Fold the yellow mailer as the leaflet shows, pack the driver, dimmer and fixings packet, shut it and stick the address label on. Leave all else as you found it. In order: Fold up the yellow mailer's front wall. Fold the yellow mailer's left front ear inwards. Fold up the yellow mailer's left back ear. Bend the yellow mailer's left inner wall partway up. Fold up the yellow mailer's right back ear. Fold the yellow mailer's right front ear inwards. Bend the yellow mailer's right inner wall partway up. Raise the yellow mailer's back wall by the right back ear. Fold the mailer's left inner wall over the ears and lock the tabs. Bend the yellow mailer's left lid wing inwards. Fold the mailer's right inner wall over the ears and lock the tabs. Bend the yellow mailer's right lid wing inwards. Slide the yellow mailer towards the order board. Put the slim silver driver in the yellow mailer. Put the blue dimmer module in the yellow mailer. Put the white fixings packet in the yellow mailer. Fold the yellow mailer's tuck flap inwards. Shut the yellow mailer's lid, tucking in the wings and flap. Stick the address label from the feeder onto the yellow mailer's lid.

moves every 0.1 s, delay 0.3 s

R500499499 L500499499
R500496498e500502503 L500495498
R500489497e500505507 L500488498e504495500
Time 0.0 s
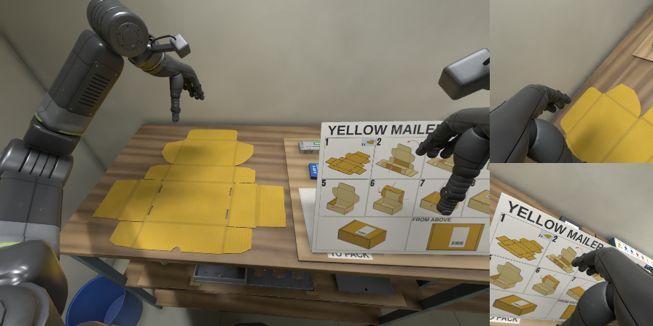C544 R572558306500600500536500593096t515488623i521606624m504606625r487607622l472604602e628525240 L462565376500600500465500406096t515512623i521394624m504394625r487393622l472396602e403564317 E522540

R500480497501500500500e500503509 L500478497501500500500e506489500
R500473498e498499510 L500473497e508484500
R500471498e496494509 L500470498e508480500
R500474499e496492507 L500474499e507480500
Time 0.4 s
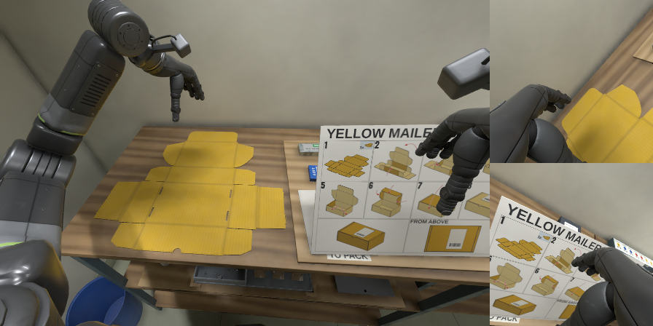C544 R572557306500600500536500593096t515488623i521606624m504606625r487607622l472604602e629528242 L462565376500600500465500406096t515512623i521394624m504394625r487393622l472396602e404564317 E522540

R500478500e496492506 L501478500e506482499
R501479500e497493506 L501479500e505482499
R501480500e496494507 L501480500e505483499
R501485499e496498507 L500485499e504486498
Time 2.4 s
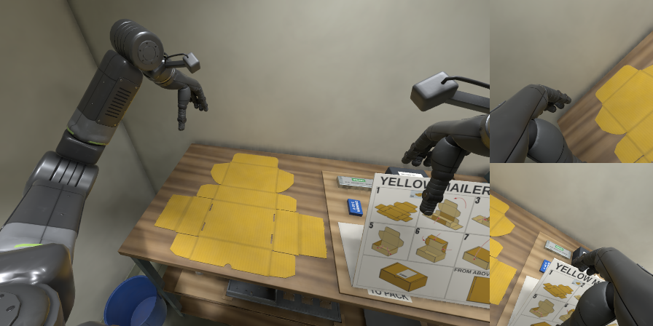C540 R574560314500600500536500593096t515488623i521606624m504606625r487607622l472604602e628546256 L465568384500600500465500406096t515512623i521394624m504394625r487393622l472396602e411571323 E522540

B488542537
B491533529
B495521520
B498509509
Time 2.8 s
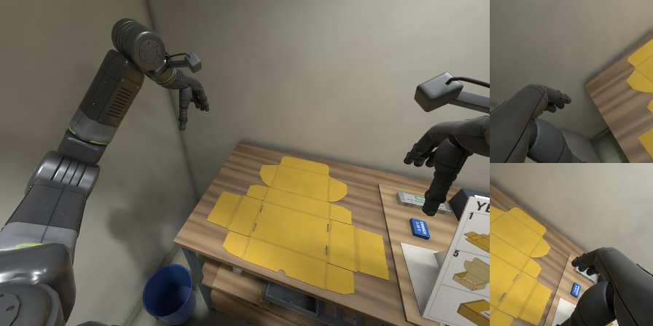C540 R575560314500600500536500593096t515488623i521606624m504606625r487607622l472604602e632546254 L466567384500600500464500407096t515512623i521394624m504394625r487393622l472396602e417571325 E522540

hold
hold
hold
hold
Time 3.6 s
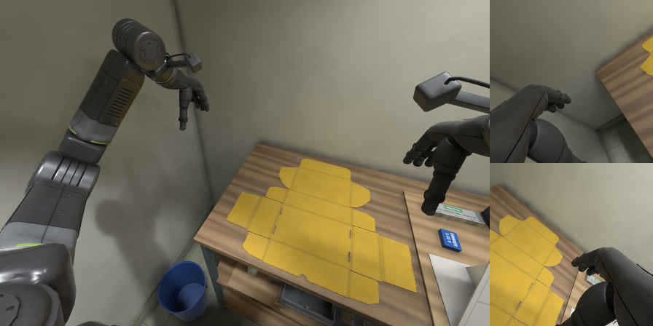C540 R575560314500600500536500593096t515488623i521606624m504606625r487607622l472604602e628546256 L465567384500600500464500407096t515512623i521394624m504394625r487393622l472396602e411571324 E522540

E499501
E484509
E458523
E433536
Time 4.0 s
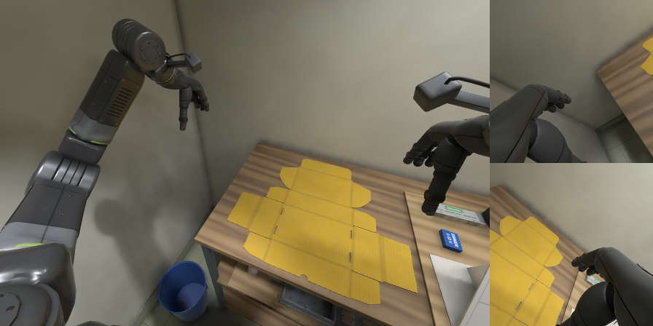C540 R575560314500600500536500593096t515488623i521606624m504606625r487607622l472604602e628546256 L466567384500600500464500407096t515512623i521394624m504394625r487393622l472396602e412571324 E522540

E425541
E440533
hold
hold
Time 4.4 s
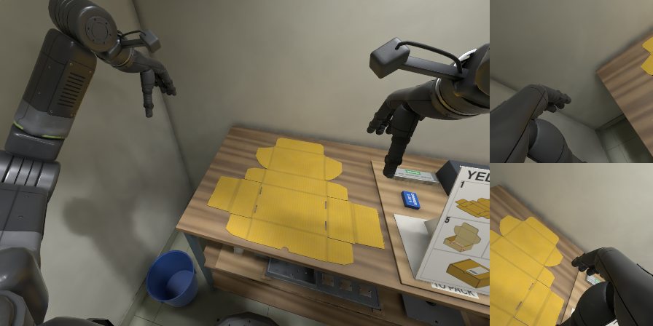C544 R563559324500600500523500597096t515488623i521606624m504606625r487607622l472604602e624545274 L445566378500600500477500403096t515512623i521394624m504394625r487393622l472396602e400569312 E514544

hold
hold
hold
hold
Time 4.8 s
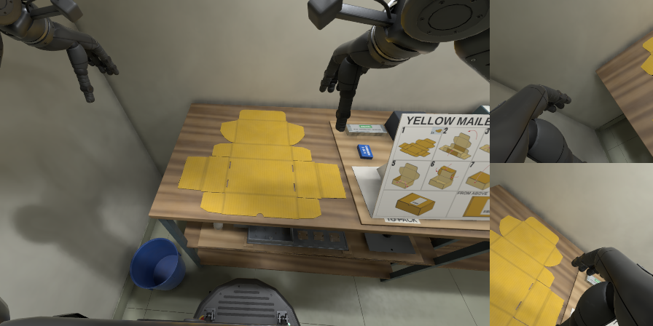C551 R544557336500600500502500600096t515488623i521606624m504606625r487607622l472604602e613543299 L417564365500600500498500400096t515512623i521394624m504394625r487393622l472396602e386568291 E502550

hold
Rm500498500
Ri498500500m500481499r500489501l500498501
Ri496500500m500456485r500458494l502476507
Ri495500500m502445462r502437467l506446496
Rm502459456r503450448l507439468
Ri498500500m502483469r502477457l505462455
Rl501489465
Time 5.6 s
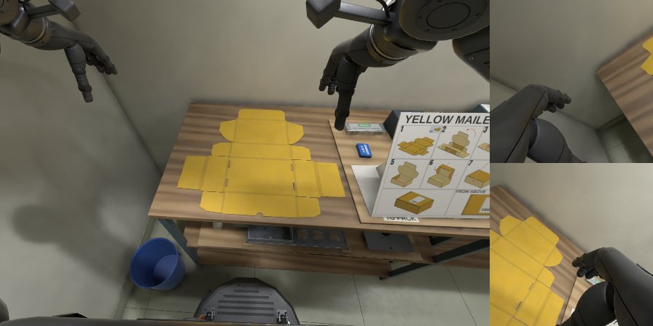C551 R543557336500600500502500600091t515488623i519606624m504584623r487590622l472597606e613543300 L417564365500600500498500400096t515512623i521394624m504394625r487393622l472396602e386568290 E502550

Rm500499494l500500486
Rm500500496r500500498l500502495
Rm500500497r500500498l500501497 Lm500502500
Rr500500498 Li498500500m500519499r500511501l500502501
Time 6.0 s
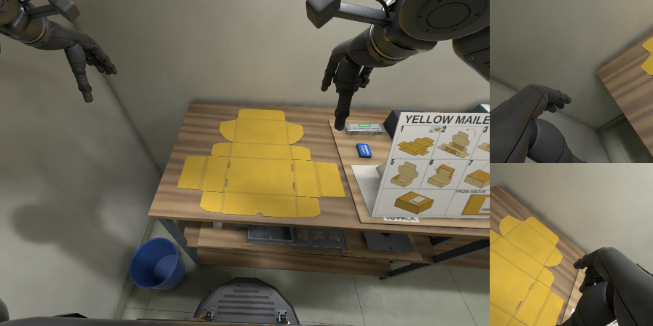C551 R543557336500600500502500600072t515488623i516605624m506544579r490539571l479538566e613543300 L417564365500600500498500400096t515512623i521394624m504394625r487393622l472396602e386568290 E502550

Rr500500498 Li496500500m500544485r500542494l502524507
Rl501500499 Li495500500m501555462r502563467l506554496
Rr500500498 Lm502541456r503551448l507561468
Rr500501499 Li498500500m502517469r502523457l505538455
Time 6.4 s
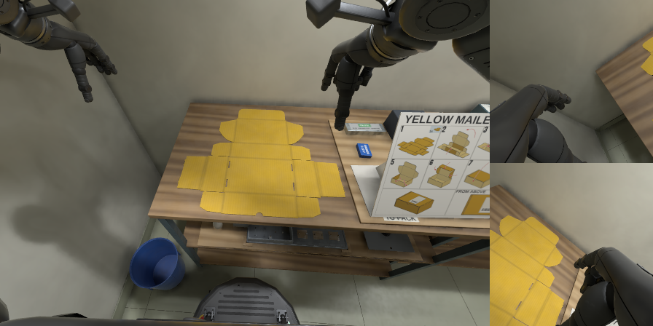C551 R543557336500600500502500600072t515488623i515605624m506544575r490539569l478539561e613543300 L417564365500600500498500400096t515512623i521394624m504399625r488396622l472396603e386568290 E502550

Rr500501499 Ll501510466
Lm500501494l500499484
Lm500500496r500500498
L503501499r500499496l501500496
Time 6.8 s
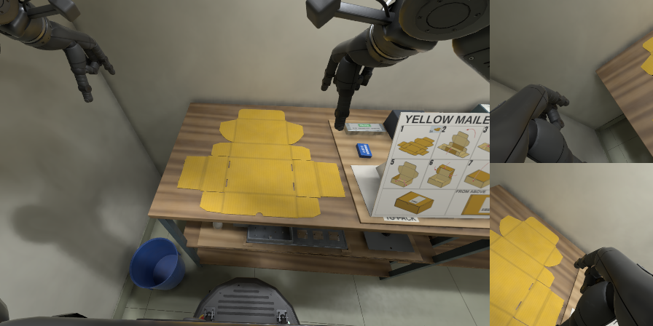C551 R543557336500600500502500600072t515488623i515605624m506544575r490539567l479539560e613543300 L417564365500600500498500400071t515512623i516396624m506456581r490461575l479462577e386568290 E502550

L514512501499500503500r500500498
L533530503499500506500r500500498
L555549502499501509500r500500499
L576564496501502510500
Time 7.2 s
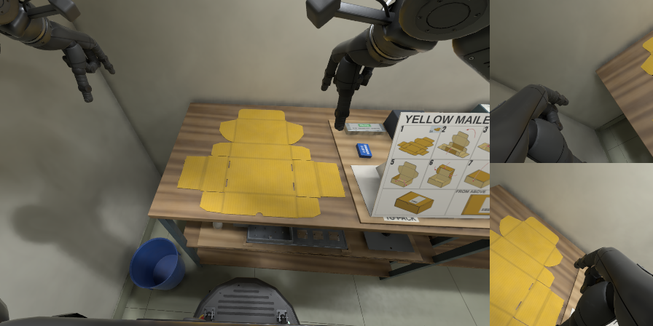C551 R543557336500600500502500600072t515488623i515605624m506544575r490540566l479539560e613543300 L417564365500600500498500400072t515512623i515394624m506456575r490461570l478461561e386568290 E502550

L594571485504505509500
L604568470507508505500
L610560454509511499500e544545506
L602545443510512493500e541541500
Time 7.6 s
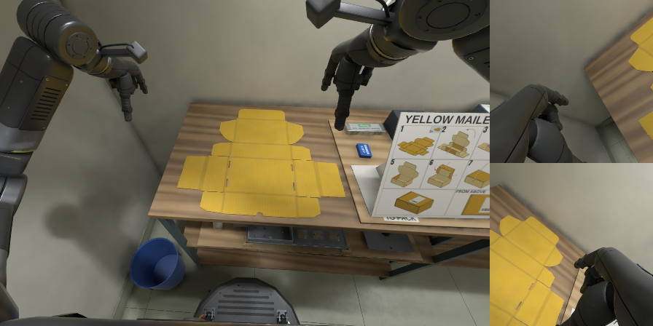C551 R543557336500600500502500600072t515488623i515605624m506544575r490540566l479539560e613543300 L436583366489599499497499400072t515512623i515394624m506456575r490460567l479461559e394576295 E502550

L589530438509512489500e538536495
L572517442507511487500e533531493
L548506457504508489500e523520494
L524502476502504493500e512511496
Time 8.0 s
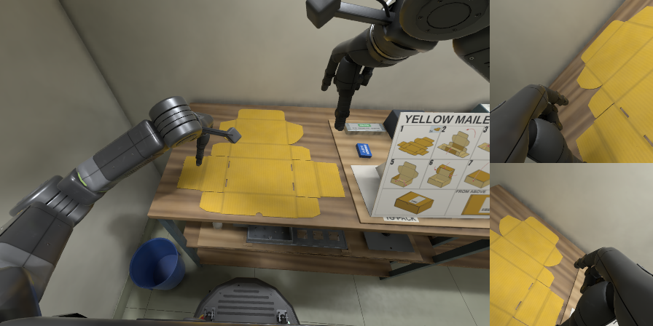C551 R543557336500600500502500600072t515488623i515606624m506544575r490540566l479539560e613543299 L478607351489599512484510402072t515512623i515394624m506456575r490460567l479461559e410594298 E502550

L508500491
hold
L499499500
hold
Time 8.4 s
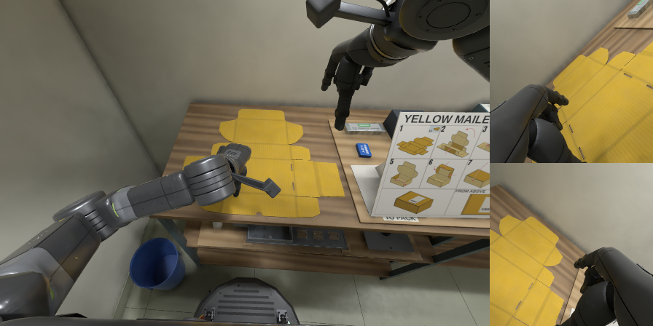C551 R543557336500600500502500600072t515488623i515606624m506544575r490540566l479539560e612543300 L501612333505598520475521405072t515512623i515394624m506456575r490460567l479461559e421603296 E502550

hold
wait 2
L498498499
hold
hold
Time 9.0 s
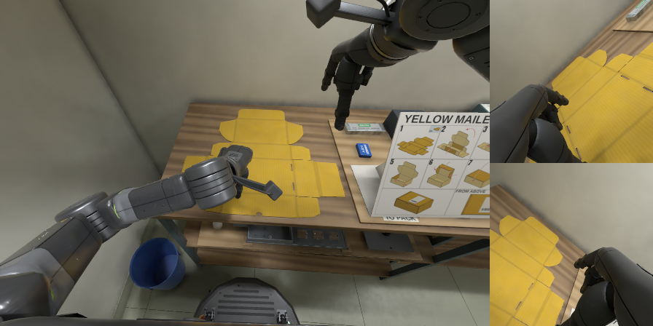C551 R543557336500600500502500600072t515488623i515606624m506544575r490540566l479539560e613543300 L502612333505598520475521405072t515512623i515394624m506456575r490460567l479461559e421604296 E502550

hold
R499499499
R498501500500498500500
R496504501499495499500e499507502
R495508504497490499500e497515504
R494513507496486499500e495522505
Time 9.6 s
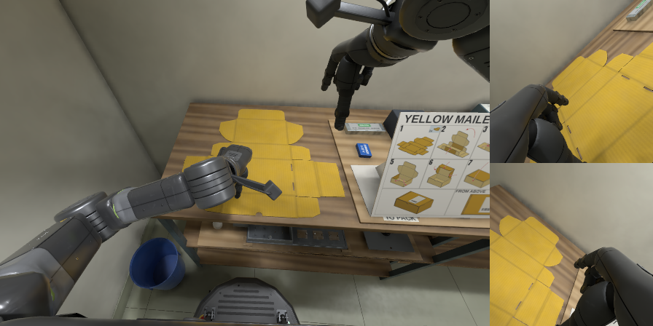C551 R543557336500600500502500600072t515488623i515606624m506544575r490540566l479539560e613543300 L501612333505598520475521405072t515512623i515394624m506456575r490460567l479461559e421603296 E502550

R493518510495482499500e495529505
R492522511496479499500e494534504
R493527512497477500500e494539501
R495530514497476501500e493543499
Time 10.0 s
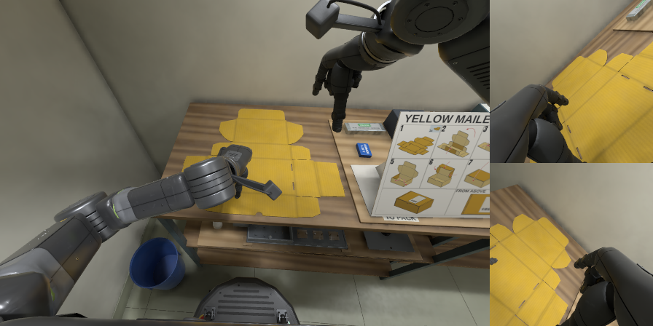C551 R542560338501600496490504599072t515488623i515606624m506544575r490540566l479539560e612548301 L501612333505598520475521405072t515512623i515394624m506456575r490460567l479461559e421603296 E502550

R497534515498475502500e493546495
R499538515500475502500e492548492
R502540514502477502500e492547488
R505542513503479502500e492546485
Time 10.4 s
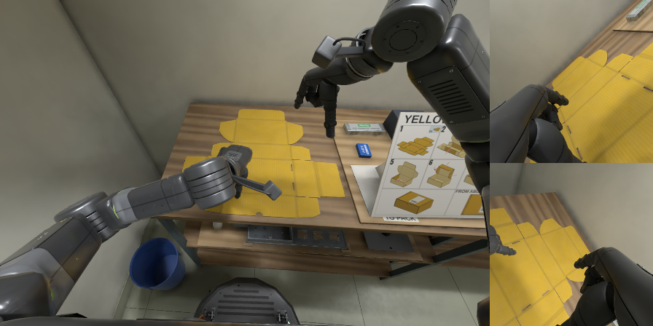C551 R539573344503600491455510589072t515488623i515606624m506544575r490540566l479539560e609563302 L501612333505598520475521405072t515512623i515394624m506456575r490460567l479461559e421603296 E502550

R507543511503481503500e492542482
R507542509504484502500e493538481
R508538506504487502500e494532481
R508534503503489501500e494527483
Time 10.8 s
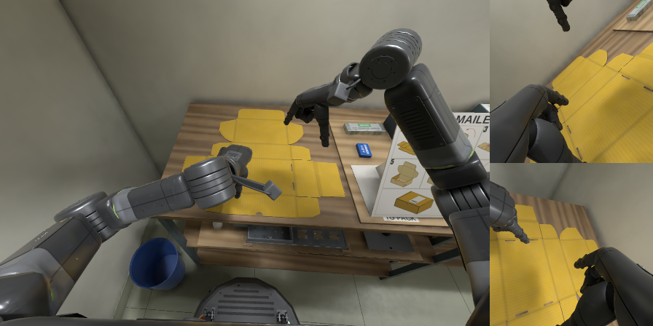C551 R540587349503600493432507573072t515488623i515606624m506544575r490540566l479539560e606582297 L501612333505598520475521405072t515512623i515394624m506456575r490460567l479461559e421603296 E502550

R507527502503492501500e495520486
R505519501503495500500e497514490
R502510500e498508494
L499499499
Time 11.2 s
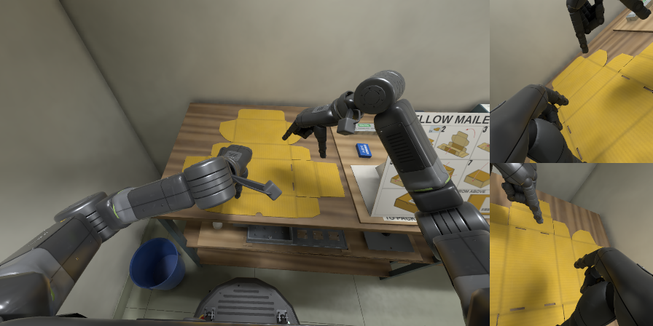C551 R543605353500600498418501557072t515488623i515606624m506544575r490540566l479539560e603596290 L501612333505598520475521405072t515512623i515394624m506456575r490460567l479461559e421603296 E502550

R499499499500500500500
hold
hold
hold
hold
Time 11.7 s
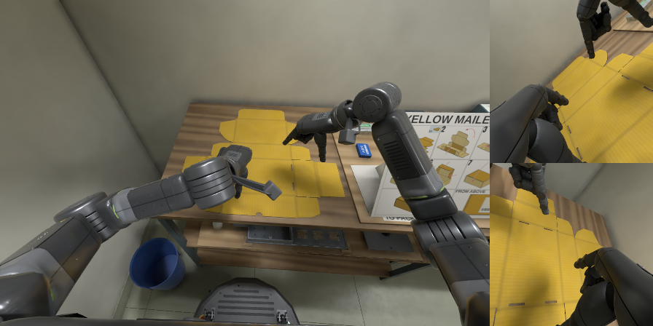C551 R545610353500600500416500554072t515488623i515606624m506544575r490540566l479539560e602600287 L501612333505598520475521405072t515512623i515394624m506456575r490460567l479461559e421603296 E502550

R499498498
R499497498
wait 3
R490509509500492500500t500504501i500497501 L515506488t500496501i500503501
R481519518500484500500t500509502i500491502 L530513477t500491502i500509502
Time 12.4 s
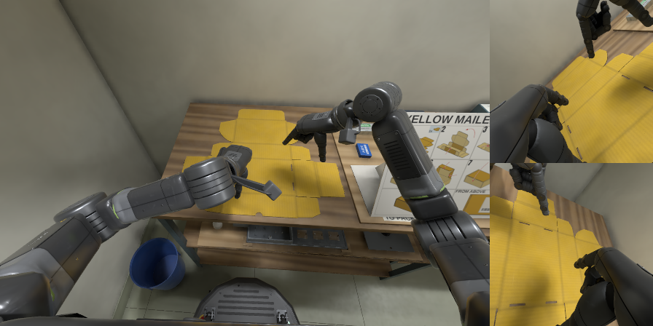C551 R544609353500600500416500554072t515488623i515606624m506544575r490540566l479539560e602600287 L501612333505598520475521405072t515512623i515394624m506456575r490460567l479461559e421603296 E502550

R477525523500481500500t500511501i500489501 L538518473t500489501i500511501
R478526523501482500500t500512500i500488499 L536521475t500488499i500512499
R480530518501485500500t500510496i500489493 L531527481t500490496i500511493e525512493
R483535513500489500500t500509491i500494496 L526533486t500490490i500513485e517511491
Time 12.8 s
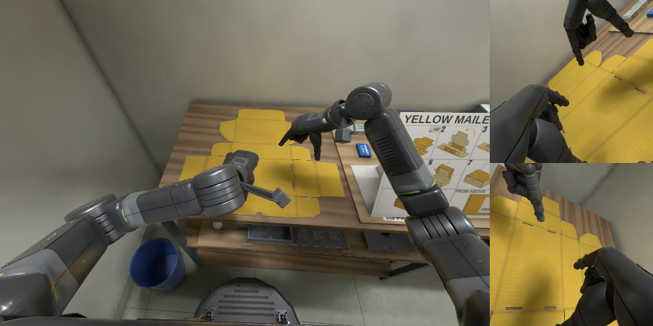C551 R542612356500600500412500548069t515490624i515604624m506544575r490540566l479539560e599600290 L505614330505598520475521405069t515510624i515396624m506456575r490460567l479461559e427606296 E502550

R487542508500493500500t500505493i500496493 L522539492t500488485i500510486e511512489
R490545504t499502495 L519540496t501488495i500504501m500500499r500499498e508512488
R494531500501499500500t500503499i500497499m500500499r500500499 L512527498t500500497i500500498r500500499
R498511499t498500499i499500499 Lt500500497i500500498
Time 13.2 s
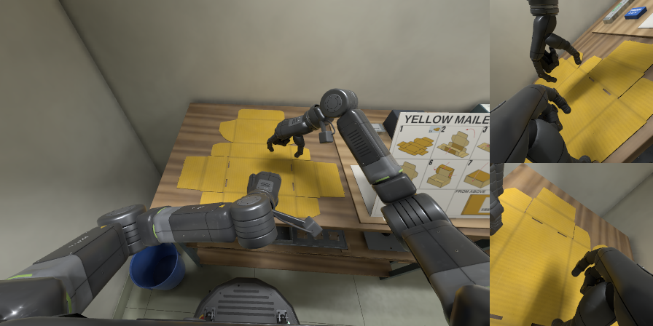C551 R534624364500600500404500527045t515505623i516586622m506544575r490540566l479539560e589600296 L519624322505598520475521405045t515495622i516414621m506456575r490460567l479461559e438612293 E502550

Lt500493495i501508495m500500498r500500499l500500499
Rt500499499 Lt499501498i500499498m500500501r500499500l500500501
Rm500500501 Lt500500501i500501499m500500501l500500501
R499500500 Lt500504498i500497497r500500501
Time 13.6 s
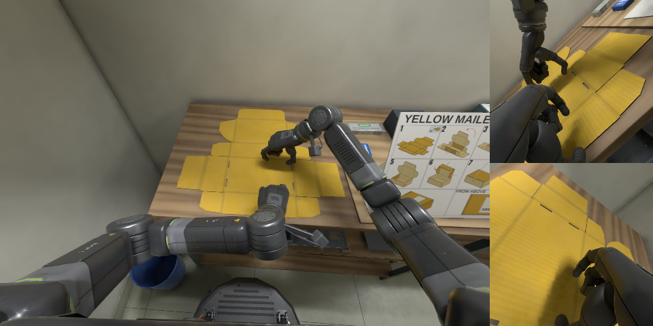C551 R530638366500600500402500522038t515510617i516584618m506544574r490540566l479539560e585603295 L526637320505598520475521405032t516485613i516421613m506456574r490460566l479461559e440615289 E502550

R499503499 Lt500498499i500502499m500500499r500500499l500500499
R499505499 Lt500492498i501507498m500500497r500500497l500500497
R500506499 Lt500501500i500500499m500501500r500501500l501500500
R500506499 Lt501503498i500497499m500500501r500500501l500500501
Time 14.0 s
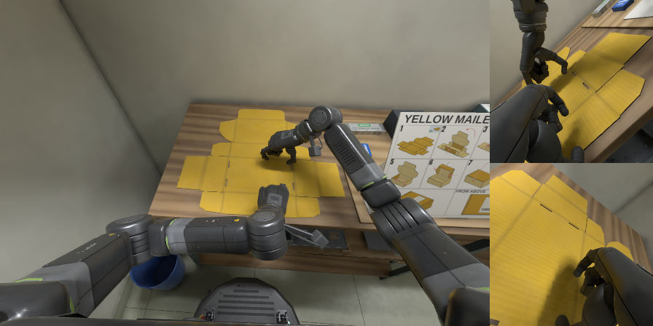C551 R530638366500600500402500522039t515510616i515584616m506544574r490540566l479539560e585603295 L526637320505598520475521405030t515484611i516423610m506456574r490459566l479461560e440615290 E502550

R499506499 Lm500500502
R499506499 Lt500502499
R499506499 Li500499500
R499508499
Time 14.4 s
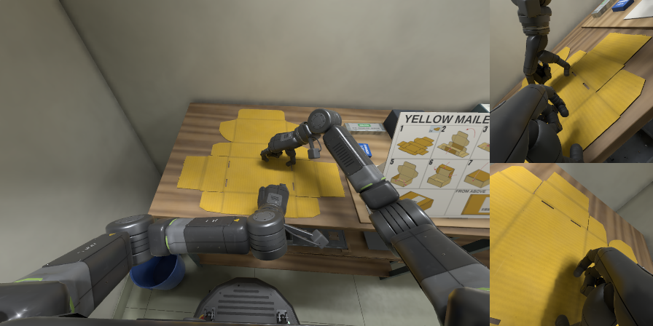C551 R530641366500600500402500522039t515510615i515584616m506544575r490540566l479539560e585604294 L526637320505598520475521405027t516483608i516424607m506457574r490460565l479461559e440615290 E502550

R499511499
R500514499
R500516499
R500517499 L499500502
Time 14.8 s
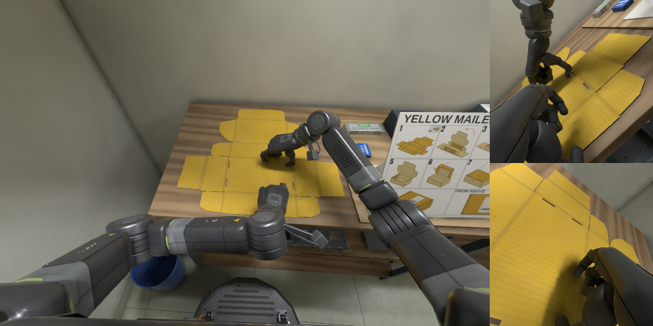C551 R530642366500600501402500522040t515509615i515584616m506544575r490540566l479539560e585604295 L526637321505598520475521405030t516485607i516422607m506456574r490460566l478461560e440615290 E502550

R500518499t500500501i500500501
R500518498
R500519496t500500502
R500519495
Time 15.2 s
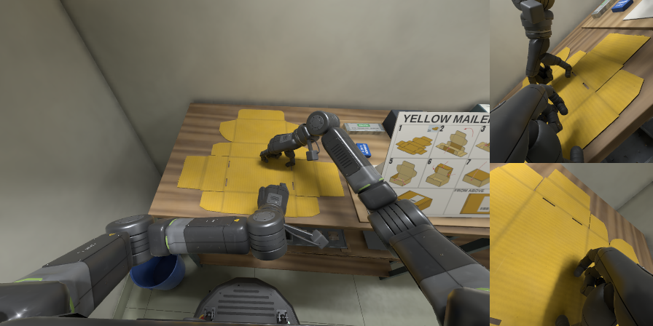C551 R530643367500600501403500522040t515509615i515584616m506544575r490540566l479539560e584604296 L526637321505598520475521405030t516485607i516422607m506456574r490460566l478461560e440615291 E502550

R500519494i501500502
R500519494
R500519494
Rt502501502i502501502
